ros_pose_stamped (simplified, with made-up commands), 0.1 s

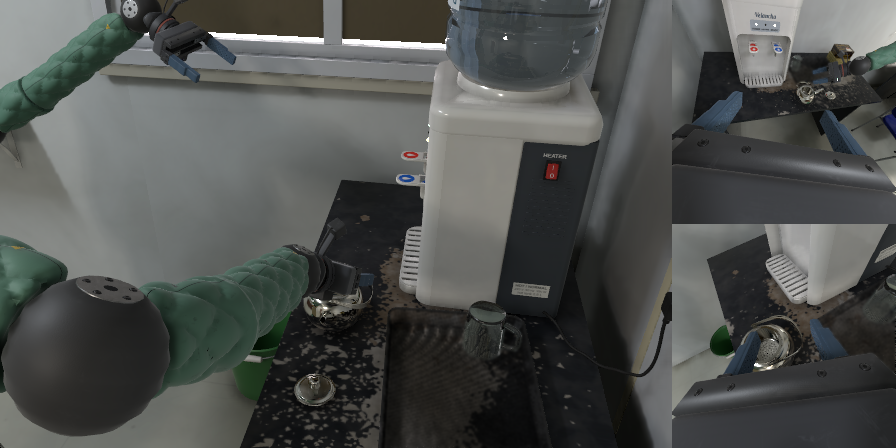R 861 -346 147, 77 34 -54, 43 -90 5, 70. L 835 127 421, 40 -80 -45, -91 -42 -5, 110. Camera 326 -1083 825, 48 70 -53, 82 -57 0
right_pose: {position: {x: 0.8607, y: -0.3458, z: 0.1468}, orientation: {x: -0.854, y: -0.203, z: -0.472, w: 0.085}}
right_gripper: {position: 0.0700}
left_pose: {position: {x: 0.8347, y: 0.1273, z: 0.4209}, orientation: {x: 0.710, y: -0.467, z: 0.454, w: 0.266}}
left_gripper: {position: 0.1100}

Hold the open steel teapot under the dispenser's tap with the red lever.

right_pose: {position: {x: 0.8781, y: -0.3442, z: 0.1325}, orientation: {x: -0.852, y: -0.268, z: -0.442, w: 0.081}}
right_gripper: {position: 0.0300}
left_pose: {position: {x: 0.8349, y: 0.1274, z: 0.4208}, orientation: {x: 0.710, y: -0.468, z: 0.454, w: 0.266}}
